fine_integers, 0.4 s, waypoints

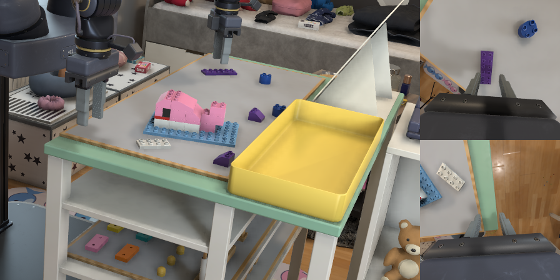R 391 -365 75, 1 0 -100, -4 -100 0, 42. L 413 286 59, 0 0 -100, 69 -73 0, 42. Base. Camera 1007 -1461 545, -30 88 -37, 92 36 12
39124,-36529,7464,-31393,567,-83,4166,41290,28625,5873,29151,11637,66,4160,0,0,0

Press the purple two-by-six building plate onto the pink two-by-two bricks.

39128,-36532,7467,-31394,567,-85,4166,40844,29928,5784,29116,11905,-40,4160,1,-3,0
